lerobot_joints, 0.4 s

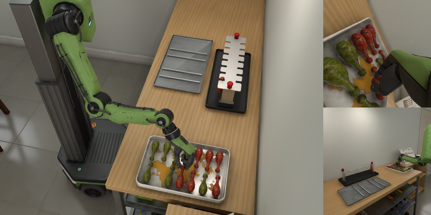R joints 24 31 71 -59 -4, 581 -508 41, -8 -50 -86, 99 -17 0, 7, tips 15 31 124, 15 61 126, 6 44 69, -10 41 61. Torso joints 778. Base. Camera 571 -1230 1200, -7 67 -74, 100 9 -1
{"j1.pos": 23.6, "j2.pos": 30.9, "j3.pos": 71.3, "j4.pos": -59.4, "j5.pos": -4.4, "grip.pos": 7, "thumb_x.pos": 15.0, "thumb_y.pos": 30.7, "thumb_z.pos": 124.2, "index_x.pos": 15.3, "index_y.pos": 61.4, "index_z.pos": 125.6, "middle_x.pos": 6.4, "middle_y.pos": 43.9, "middle_z.pos": 69.2, "ring_x.pos": -9.8, "ring_y.pos": 41.1, "ring_z.pos": 61.0, "t1.pos": 778.5, "forward.pos": 0.0, "left.pos": 0.0, "turn_left.pos": 0.0}

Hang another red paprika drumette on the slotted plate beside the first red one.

{"j1.pos": 24.3, "j2.pos": 33.6, "j3.pos": 74.9, "j4.pos": -63.2, "j5.pos": -6.2, "grip.pos": 0, "thumb_x.pos": 15.0, "thumb_y.pos": 35.1, "thumb_z.pos": 123.3, "index_x.pos": 15.6, "index_y.pos": 57.4, "index_z.pos": 124.5, "middle_x.pos": 6.3, "middle_y.pos": 43.8, "middle_z.pos": 68.7, "ring_x.pos": -9.8, "ring_y.pos": 41.3, "ring_z.pos": 61.0, "t1.pos": 778.5, "forward.pos": 0.0, "left.pos": 0.0, "turn_left.pos": 0.0}
